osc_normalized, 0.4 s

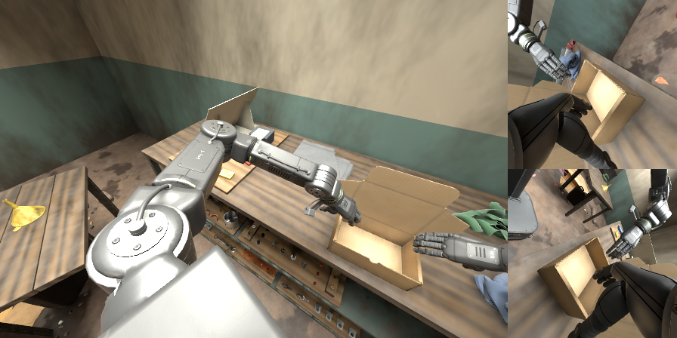R 592 -136 933, 40 7 -92, -34 94 -8, 81, tips 12 -10 103, 17 89 104, 3 89 105, -11 90 102, -23 88 86. L 524 111 911, 35 19 -92, -30 95 8, 81, tips 13 11 103, 18 -89 104, 3 -89 105, -10 -90 102, -23 -85 87. Base. Head 48 42. Camera 111 62 1404, 50 55 -67, 74 -67 0

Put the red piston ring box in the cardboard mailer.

[0.000, -0.003, 0.000, 0.001, -0.001, 0.000, -1.00, 0.000, 0.000, 0.000, 0.000, 0.000, 0.000, 0.000, 0.000, 0.000, 0.000, 0.000, 0.000, 0.000, 0.000, 0.000, 0.000, -0.003, 0.000, 0.000, 0.001, 0.000, -1.00, 0.000, 0.000, 0.000, 0.000, 0.000, 0.000, 0.000, 0.000, 0.000, 0.000, 0.000, 0.000, 0.000, 0.000, 0.000, -0.090, 0.231, -0.053, 0.000, 0.000]
